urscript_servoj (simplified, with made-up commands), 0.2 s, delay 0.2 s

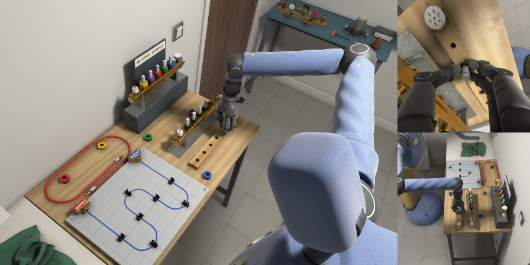R joints 112 65 -126 106 -72 4 -31, 673 -522 64, -1 0 -100, -94 33 1, 13, tips 0 -18 176, 15 18 178, -15 17 178. Torso joints 735. Camera 85 301 1118, 45 -49 -75, -67 -74 9
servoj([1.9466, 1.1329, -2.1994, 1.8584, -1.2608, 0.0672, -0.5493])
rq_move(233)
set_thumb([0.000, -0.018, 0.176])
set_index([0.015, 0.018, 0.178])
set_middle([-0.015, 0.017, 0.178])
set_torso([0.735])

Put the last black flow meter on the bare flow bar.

servoj([2.0427, 1.1330, -2.1697, 1.8622, -1.3605, 0.1350, -0.5785])
rq_move(255)
set_thumb([0.000, 0.002, 0.167])
set_index([0.015, 0.001, 0.171])
set_middle([-0.015, 0.001, 0.171])
set_torso([0.736])
